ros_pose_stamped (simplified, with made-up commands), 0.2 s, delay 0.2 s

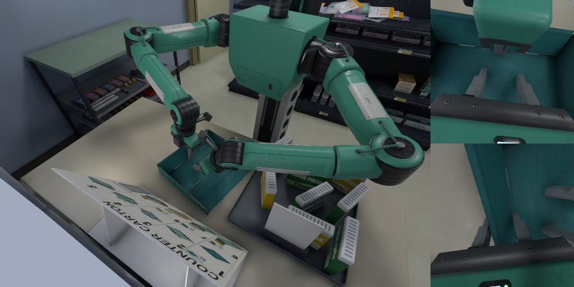R 556 -12 19, 1 -12 -99, 0 99 -12, 39. L 547 70 18, -4 -67 -74, -100 5 0, 54. Base. Camera 875 440 617, -51 -48 -71, -68 73 -1
right_pose: {position: {x: 0.5556, y: -0.0119, z: 0.0186}, orientation: {x: 0.000, y: 0.998, z: -0.058, w: 0.006}}
right_gripper: {position: 0.0387}
left_pose: {position: {x: 0.5467, y: 0.0695, z: 0.0182}, orientation: {x: 0.642, y: -0.678, z: 0.246, w: 0.259}}
left_gripper: {position: 0.0542}
base: {forward: 0.0000, left: 0.0000, turn_left: 0.000}

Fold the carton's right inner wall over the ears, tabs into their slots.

right_pose: {position: {x: 0.5567, y: -0.0167, z: 0.0174}, orientation: {x: 0.000, y: 0.998, z: -0.062, w: 0.005}}
right_gripper: {position: 0.0000}
left_pose: {position: {x: 0.5463, y: 0.0693, z: 0.0118}, orientation: {x: 0.643, y: -0.680, z: 0.241, w: 0.256}}
left_gripper: {position: 0.0543}
